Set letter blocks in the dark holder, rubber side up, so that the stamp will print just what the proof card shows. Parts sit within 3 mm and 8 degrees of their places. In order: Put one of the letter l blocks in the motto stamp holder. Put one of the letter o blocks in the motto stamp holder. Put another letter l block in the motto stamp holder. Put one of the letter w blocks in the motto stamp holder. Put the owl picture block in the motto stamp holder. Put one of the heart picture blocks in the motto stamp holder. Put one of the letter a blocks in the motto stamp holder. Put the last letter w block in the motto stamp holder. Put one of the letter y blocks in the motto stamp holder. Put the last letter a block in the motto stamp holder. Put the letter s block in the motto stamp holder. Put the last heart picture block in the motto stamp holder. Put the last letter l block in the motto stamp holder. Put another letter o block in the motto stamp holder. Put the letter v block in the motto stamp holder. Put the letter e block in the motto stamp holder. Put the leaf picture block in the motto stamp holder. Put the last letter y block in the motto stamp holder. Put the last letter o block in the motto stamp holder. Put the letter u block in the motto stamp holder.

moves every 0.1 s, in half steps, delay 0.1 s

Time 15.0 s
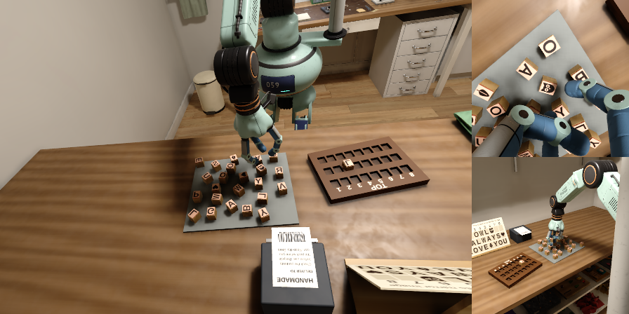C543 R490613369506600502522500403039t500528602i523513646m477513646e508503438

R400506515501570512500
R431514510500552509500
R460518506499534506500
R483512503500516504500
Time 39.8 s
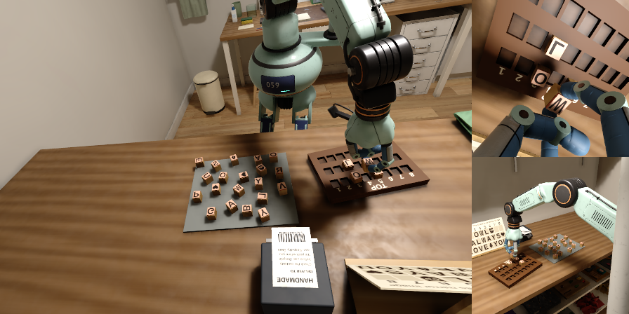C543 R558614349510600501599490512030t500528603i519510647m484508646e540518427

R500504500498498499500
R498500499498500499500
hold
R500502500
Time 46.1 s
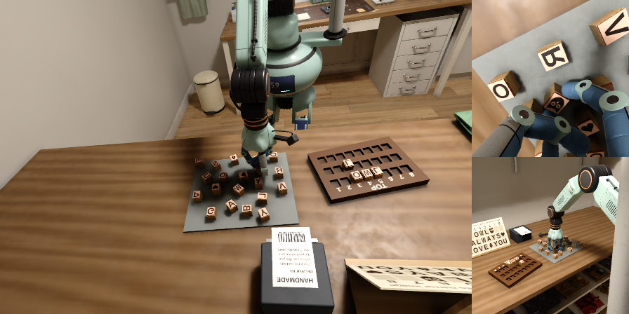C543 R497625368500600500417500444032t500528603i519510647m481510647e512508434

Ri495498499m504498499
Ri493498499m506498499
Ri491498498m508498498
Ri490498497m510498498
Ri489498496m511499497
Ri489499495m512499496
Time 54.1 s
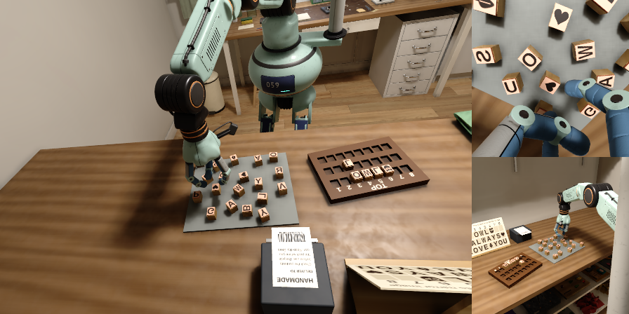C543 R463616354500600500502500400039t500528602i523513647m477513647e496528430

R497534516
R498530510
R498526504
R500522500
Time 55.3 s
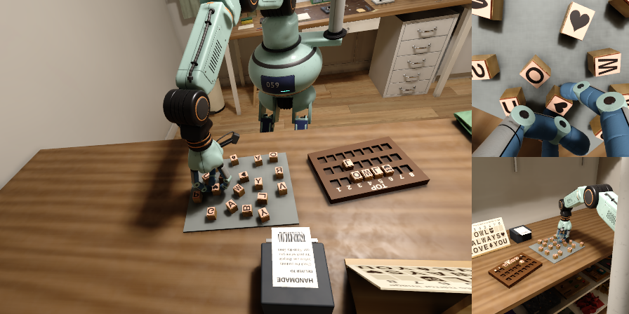C543 R462625357500600500502500400030t500528603i517510647m482510647e495529430

Ri497498499m504499499
Ri495497498m506499498
Ri494498497m508499497
Ri493498496m509499496
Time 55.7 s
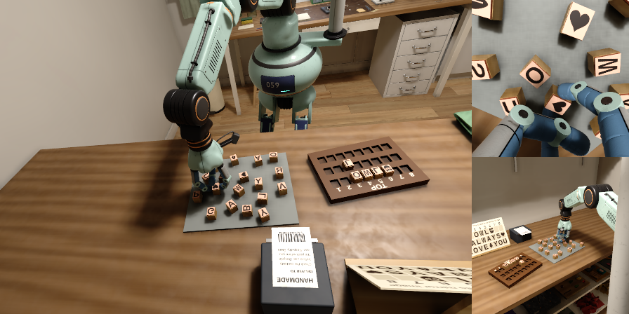C543 R462625357500600500502500400028t500528602i516508647m484509647e495529430

Ri492499496m509499496
Ri491500496m510499496
hold
hold
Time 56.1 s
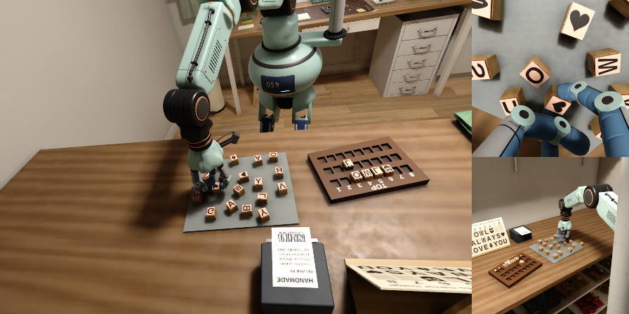C543 R462625357500600500502500400027t500528602i516508646m485508646e495529430

R500482500
R506462501
R534448503
R566444504498498499500
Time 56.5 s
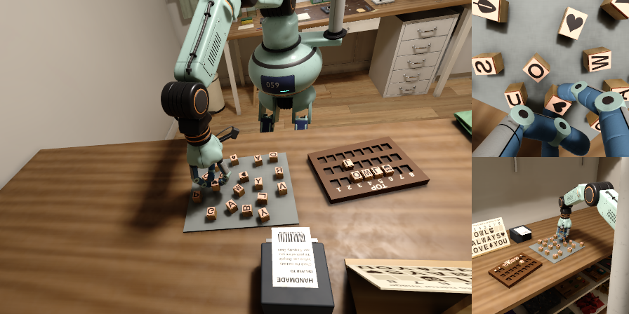C543 R465618357500600500502500400027t500528603i516508646m485508646e497523431

R597456505
R614476507500496500500
R622488508
R624492509500496500500
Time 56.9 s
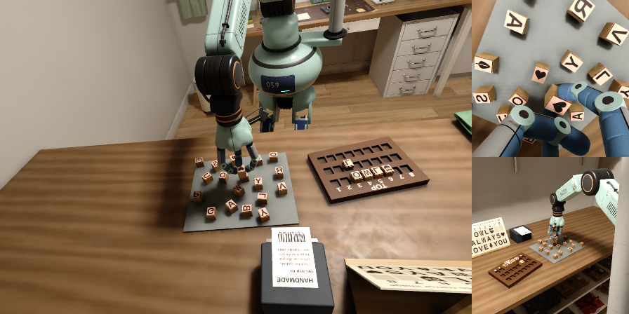C543 R486612358499600499504499400027t500528602i516508646m485508646e506512433

R622494508
R620496507500496500500
R620498507
R618500506500498500500
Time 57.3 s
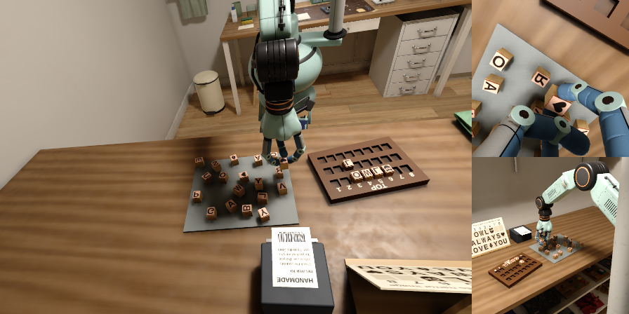C543 R516611360499600498507499400027t500528603i516508646m485508646e523503435

R616508507500496500500
R603518506
R568524505499498497500
R534526503
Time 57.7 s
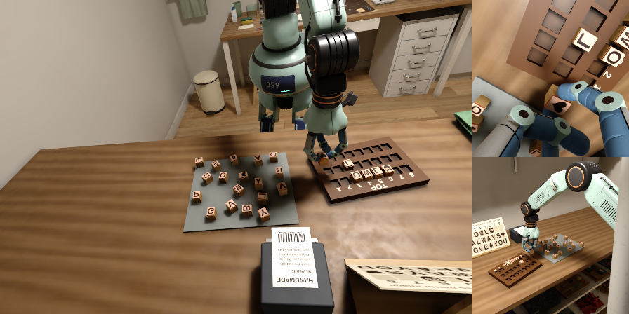C543 R537613361498600498509498400027t500528602i516508646m485508646e531503435

R511516501
hold
hold
hold
R500512500499498502500
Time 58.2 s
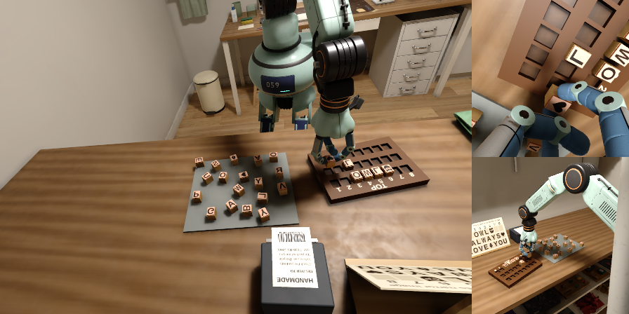C543 R539616361499600498509498400027t500528602i516508646m485508646e533505434

R501522498
R503522499499498502500
R501518498
R500516500
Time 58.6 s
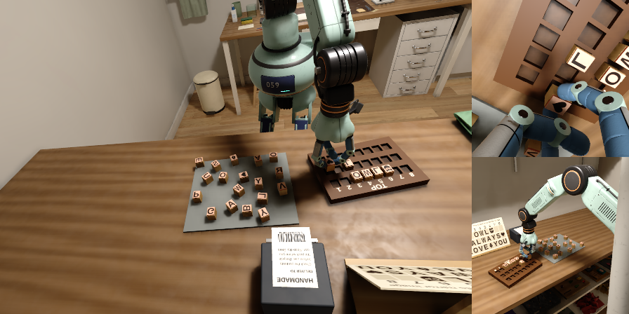C543 R540620361498600497511498401027t500528603i516508646m485508646e534507432

R500516500
R499514502
R499512502
hold
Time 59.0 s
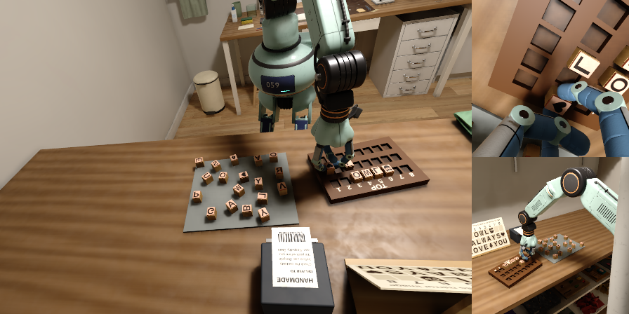C543 R540623361498600497511498401027t500528602i516508646m485508646e534508432

R500502500
hold
hold
Ri507504500m491505500
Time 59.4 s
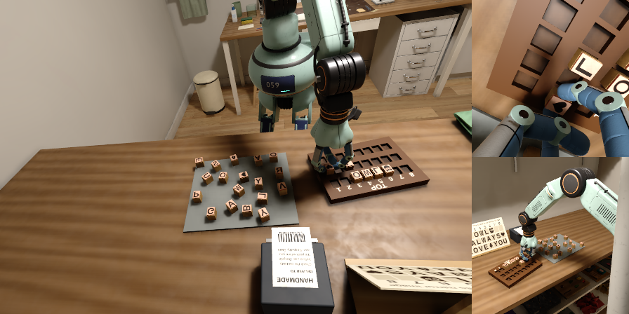C543 R540624361498600497511497401027t500528603i516508646m485509646e534509431

Ri509505499m492505498
Ri508505498m492505498
Ri507504500m493504500
Ri501501501m497501501
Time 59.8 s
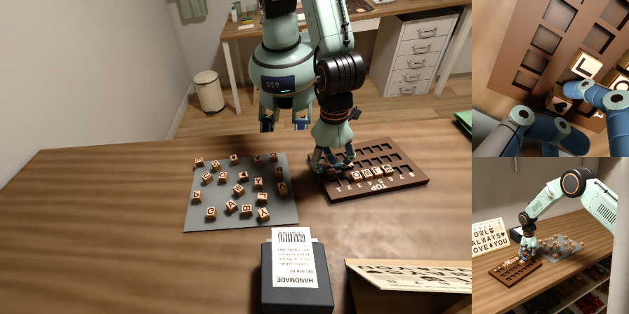C543 R540624361498600497511498401037t500528602i523512645m478513645e534509431

Ri499500502m500500502
hold
hold
Ri499500500
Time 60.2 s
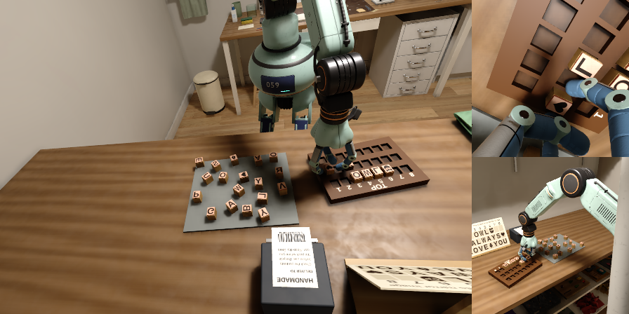C543 R540624361498600497511497401039t500528602i524513647m476514647e534509431

Ri499500500
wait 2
R498482499500502500500
R490466498500506500500
R456462486499522502500
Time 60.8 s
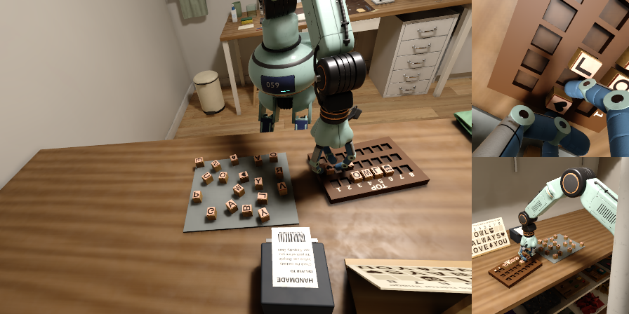C543 R539621361498600497509497400039t500528603i523513647m476514647e534507433

R420466472496540505500
R396474463493550506500
R390484462494550504500
R388490461492550503500
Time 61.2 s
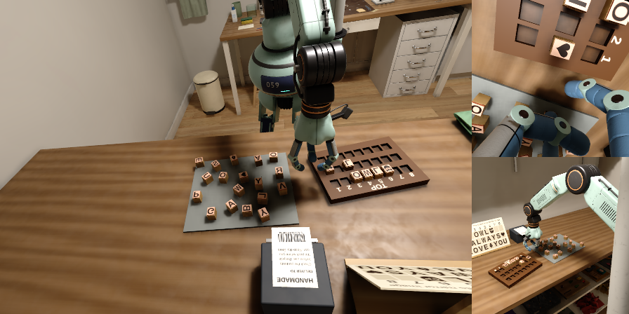C543 R521615355494600495479494402039t500528602i523513647m476514647e525508432

R386492460491552505500
R388494461491552505500
R391496460489550504500
R392500461489548504500
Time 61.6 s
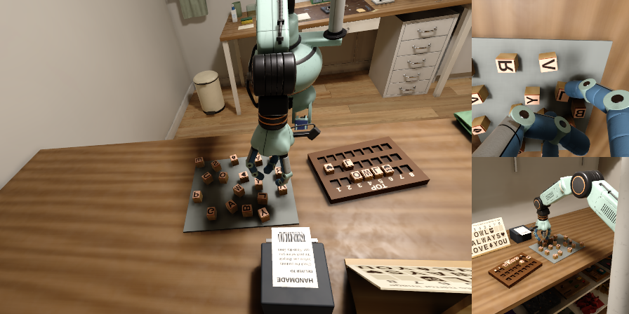C543 R496613346490599492443488418039t500528603i523513647m476514647e514516429

R401506465489546504500
R430514476492534503500
R460518486495520502500
R485512493
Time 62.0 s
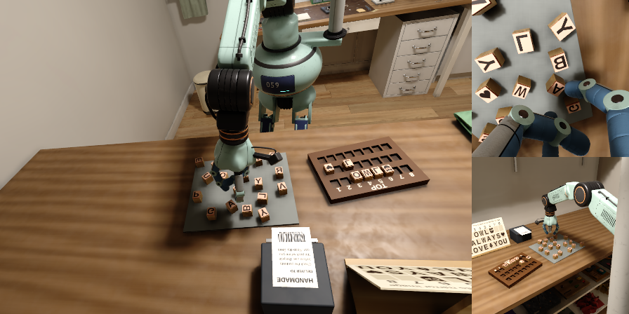C543 R477615340485598490422482440039t500528602i523513647m476514647e508527426

R496504498497502501500
hold
hold
R501514503
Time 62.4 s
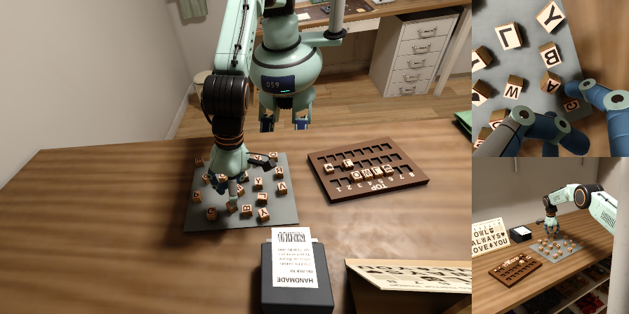C543 R476616339485598489421481442039t500528602i523513647m476514647e507527426

R500528504
R500534504500502500500
R501532503
R502528501
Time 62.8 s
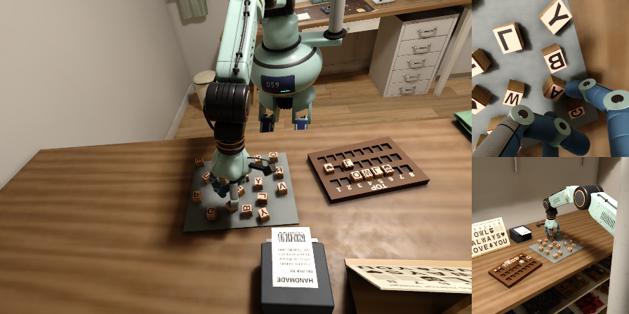C543 R476621340485598489421481442039t500528602i523513647m476514647e507529426

R500524500
R500514500
hold
hold
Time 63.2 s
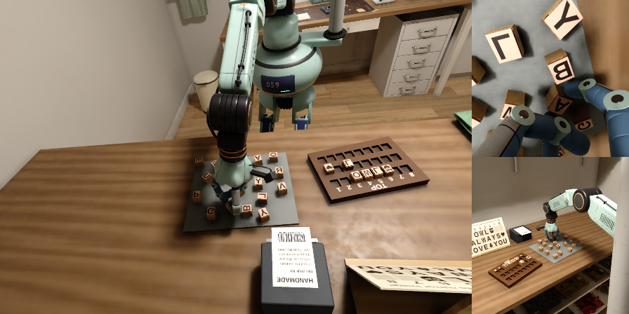C543 R476626340485598489421481442039t500528602i523513647m476514647e507532425

hold
Ri493496500m507496500
hold
hold
hold
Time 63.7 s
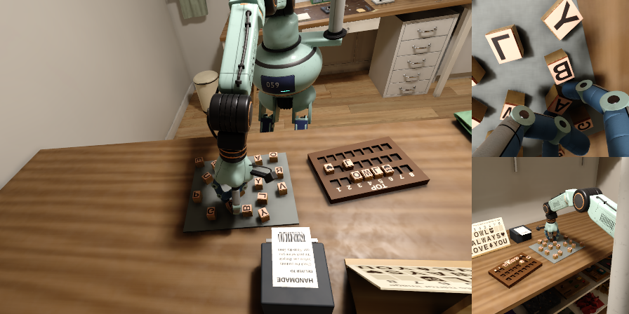C543 R476626340485598489421481442032t500528603i519511647m481511647e507532425

Ri496498499m505497499
R500500500i494498498m507497498
Ri492497498m509497497
Ri491498498m510497497
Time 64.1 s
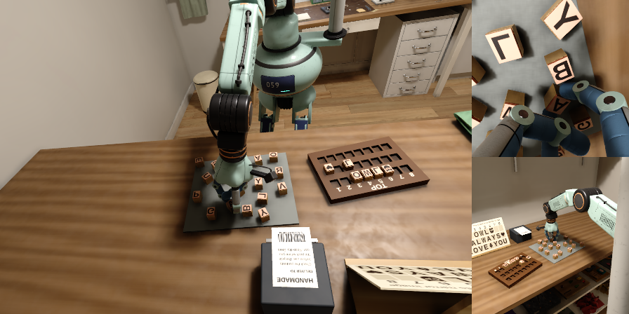C543 R476625340484598489421481442030t500528602i518509647m482509647e507532425

Ri490498497m511498496
Ri489499496m512499496
hold
hold
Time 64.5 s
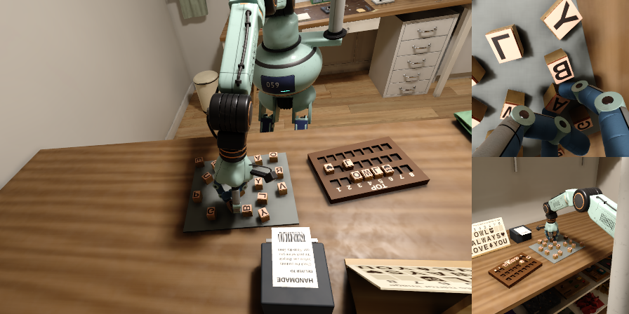C543 R476625340485598489421481442029t500528602i518509647m483509647e507532425

R500484500
R502464501502494501500
R520450505506472501500
R540448510509446500500
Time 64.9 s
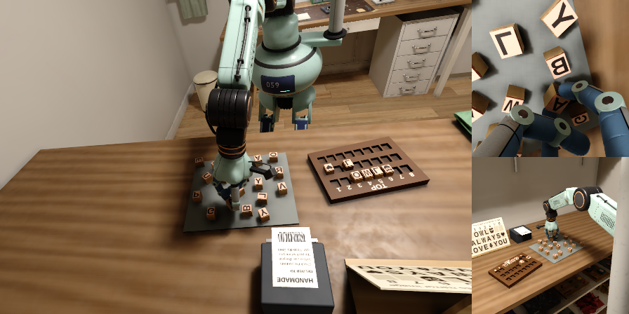C543 R477620340485598489423481438029t500528603i518509647m483509647e508527426

R559458516512428499500
R574474521514418498500
R580486522515414496500
R581490520511412494500
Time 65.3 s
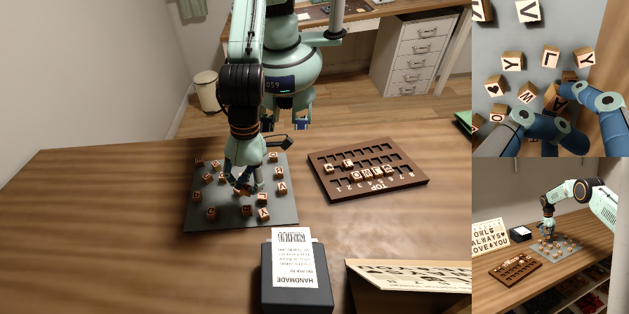C543 R491612344491599492468489406029t500528602i518509647m483509647e514517429

R580492522510412493500
R582494523508412493500
R580494522506412492500
R580496522504412491500
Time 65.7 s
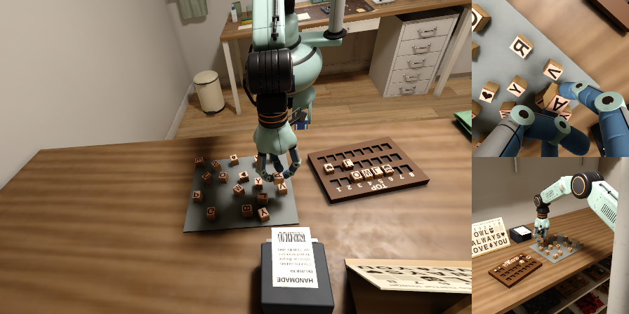C543 R507611348499600495526495404029t500528603i518509647m483509647e518513430

R580498522502412490500
R580500522501412489500
R581502520499412488500
R578504521495414487500
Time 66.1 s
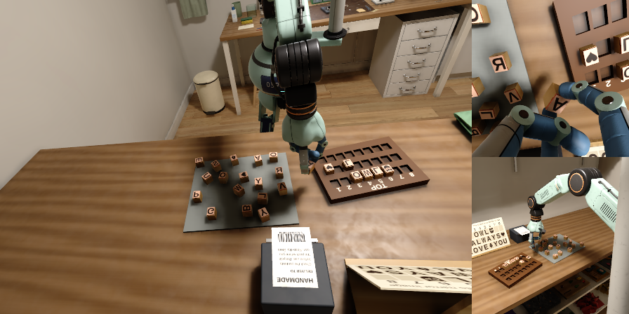C543 R527611354509600500585492448029t500528602i518509647m483509647e526509431

R576512522495416487500
R569520519495422487500
R543526511495446491500
R518524504495470496500
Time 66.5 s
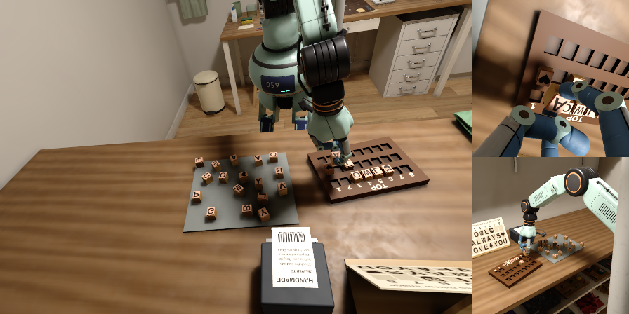C543 R542613358516599504599484500029t500528603i518509647m483509647e530509431

R504514502497486497500
hold
R500500500
hold
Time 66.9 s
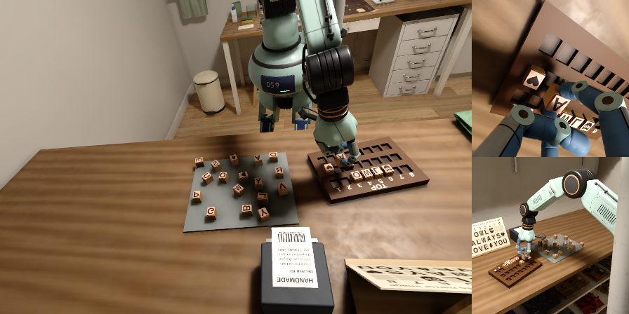C543 R545617358518598504597482515029t500528602i518509647m483509647e531510430

R500502500
R495510502499502502500
R494518504499504502500
R497520503
